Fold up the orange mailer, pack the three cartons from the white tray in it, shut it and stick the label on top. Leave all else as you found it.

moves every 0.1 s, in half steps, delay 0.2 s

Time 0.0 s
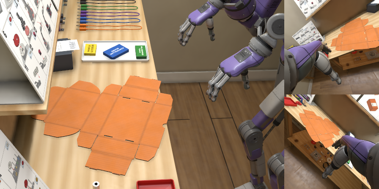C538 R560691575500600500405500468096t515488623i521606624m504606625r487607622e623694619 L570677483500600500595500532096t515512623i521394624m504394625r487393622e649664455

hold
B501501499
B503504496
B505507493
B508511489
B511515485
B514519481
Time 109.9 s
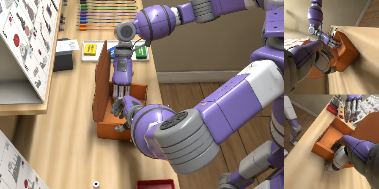C538 R496725534503600507490507401066t515506625i521587625m504587625r488588621e562660575 L493708480448581527490525404032t515477624i521429626m504430625r487429621e526632385

L491504502485506473500
L493508501488502484500
L494516500
L496530493492500497500
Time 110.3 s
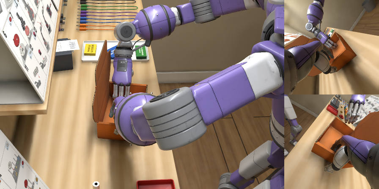C538 R496725534504600507490507401066t515506625i521587625m504588625r488588621e562660575 L492710479467592522489519402033t515477625i521429625m504429625r487429621e520623390

L497536487487500498500
L497530487
R504530507 L496526490i501503501
R504520502506502492500 L496512501502500499500
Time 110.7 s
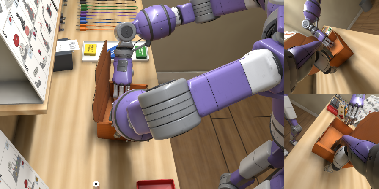C538 R497725534503600507490508401066t515506625i521587625m504588625r488588621e562659575 L492712478468593518489515402035t515477625i520426625m504429625r487429621e518621394

R506506498503502495500m498504504 L495494507507498499500t500504500i501502501m501497500r500496500
R510476499504500505500 L495474507509492492500t500505500i501499501m501495500r500494500
R516446500506500513500t500502500i500497500m501499501r500497500 L497456500509486486500i501497500m500496500
R520432496503508513500t500508500i500491500m502494497r500491500 L502458487513480481500i500497500
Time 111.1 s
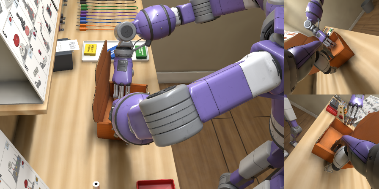C538 R497725534504600506489507401066t515506625i521587625m502587628r488588621e562660575 L492711478470593521491519402037t515479625i521428626m504427625r487427621e519623391

R523444490500518506500t500511500i500488500m502496497r500488500e530476538 L504470478516476476500e536510459
R518466487498526501500t500511500i500488500m501495498r500488500 L502482472517476474500t500501500e543524452
R511478491497532503500t500510500i500488500m500490499r500488500 L501486467516476473500e547530454
R509486492494536502500t500510500i500490500m500488500r500490500 L505490466516476473500e548530455
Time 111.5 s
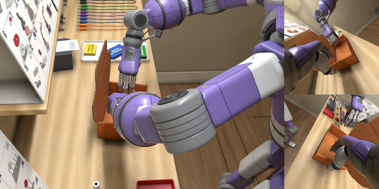C538 R501712533497600508480507402051t515515625i521577625m504585626r488577622e569656584 L492703476480594527509529405043t515482625i521424626m504424625r487423621e524621385

R509486492495536504500t500510500i500495500m500488500r500495500 L505490466516476476500e548528461
R511488488495536504500t500504500i500497500m500489500r500497500 L501490467517476474500e546530465
R508488485495536504500t500504500m500495500 L494486468517476474500e543526470
R508496482496536501500t500501500m500500499 L488490471516476473500e536522477
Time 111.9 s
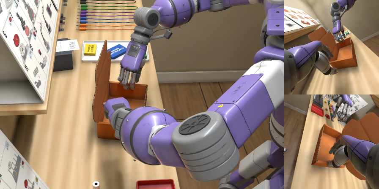C538 R503708531496600506455504411027t515527625i521566625m504571625r488567622e575655588 L493700469492593536532536412043t515482625i521424626m504424625r487423621e534627376

R504492480495538504500t500506498i500496499m500500499 L479486473517476474500e529520485
R504498480495538504500t500501500i500499500m500497500 L474490480517476474500e519520491
R504500480495536504500 L470492487517476474500e510522499
R503504479495536504500 L467494492516476473500e504522502
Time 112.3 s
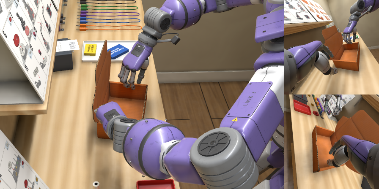C538 R504706527495600505433500426020t515531624i521563625m504568625r488566622e579656590 L490696463503588547553538424044t515482625i521424626m504424625r487423621e541631371

R497502479497536505500t500499500i500501500 L465492496516476476500e501520504
R496508477495536504500 L467498499517476474500e498522507
R494504478495536504500 L465494499517476474500e499522508
R494508481497536503500 L465498499517476474500e498522510
